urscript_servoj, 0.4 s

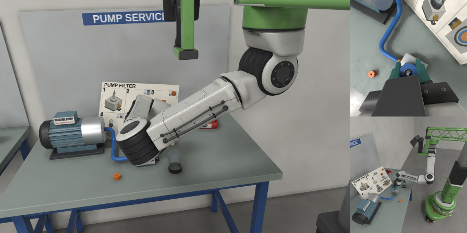R joints -99 65 100 107 -37 -69 -56, 719 328 935, 40 34 -85, 65 -76 0, 39. Torso joints 541. Base. Camera -266 331 1508, 90 -14 -42, -16 -99 -3
servoj([-1.7362, 1.1378, 1.7492, 1.8743, -0.6494, -1.2037, -0.9784])
rq_move(150)
set_torso([0.541])
set_base([0.000, 0.000, 0.0000])

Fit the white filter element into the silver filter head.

servoj([-1.7360, 1.1376, 1.7492, 1.8729, -0.6502, -1.2025, -0.9779])
rq_move(110)
